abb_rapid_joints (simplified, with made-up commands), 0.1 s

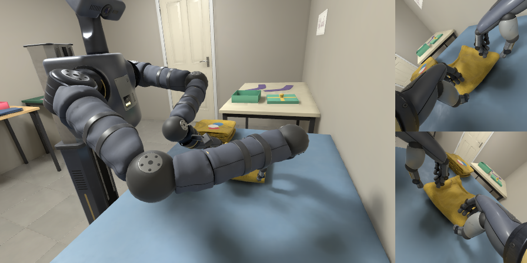R joints 59 38 -58 69 109 -79 -70, 561 -168 50, -10 16 -98, -4 99 17, 34, tips 15 23 124, 21 71 125, 4 72 125, -13 72 122, -27 73 109. L joints 82 -19 -105 83 57 -115 150, 433 -120 53, 18 6 -98, -67 -73 -16, 34, tips 15 -22 125, 21 -71 125, 4 -71 125, -13 -72 122, -28 -74 109. Torso joints 630. Base. Camera 422 -720 432, -7 92 -38, 100 4 -8
T_ROB_R: MoveAbsJ [59.4,37.8,-58.3,69.4,109.1,-79.4,-70.1], v10, fine, tool0;
T_ROB_R: g_MoveTo 34.1;
T_ROB_R: Set_thumb [15.2,22.6,124.0];
T_ROB_R: Set_index [21.0,71.4,125.3];
T_ROB_R: Set_middle [3.7,71.8,125.0];
T_ROB_R: Set_ring [-12.8,71.8,121.6];
T_ROB_R: Set_little [-27.4,73.3,109.5];
T_ROB_L: MoveAbsJ [81.7,-19.0,-105.5,83.1,56.8,-115.2,149.9], v10, fine, tool0;
T_ROB_L: g_MoveTo 33.8;
T_ROB_L: Set_thumb [15.2,-22.4,124.5];
T_ROB_L: Set_index [20.8,-71.0,125.4];
T_ROB_L: Set_middle [3.9,-71.5,124.9];
T_ROB_L: Set_ring [-12.7,-72.0,121.8];
T_ROB_L: Set_little [-27.7,-73.7,109.3];
Set_torso [630.1];
Set_base [0.0,0.0,0.0];

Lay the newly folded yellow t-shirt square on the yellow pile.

T_ROB_R: MoveAbsJ [59.1,37.9,-58.3,69.6,108.9,-79.0,-69.9], v20, fine, tool0;
T_ROB_R: g_MoveTo 33.8;
T_ROB_R: Set_thumb [15.3,22.4,124.0];
T_ROB_R: Set_index [21.0,71.5,125.3];
T_ROB_R: Set_middle [3.7,72.2,125.0];
T_ROB_R: Set_little [-27.4,73.5,109.5];
T_ROB_L: MoveAbsJ [81.3,-19.0,-105.8,82.9,56.4,-114.9,149.9], v20, fine, tool0;
T_ROB_L: g_MoveTo 33.7;
T_ROB_L: Set_thumb [15.0,-22.2,124.5];
T_ROB_L: Set_index [21.3,-71.1,125.5];
T_ROB_L: Set_ring [-12.7,-72.4,121.9];
T_ROB_L: Set_little [-27.5,-74.2,109.3];
Set_base [-0.2,0.0,0.0];
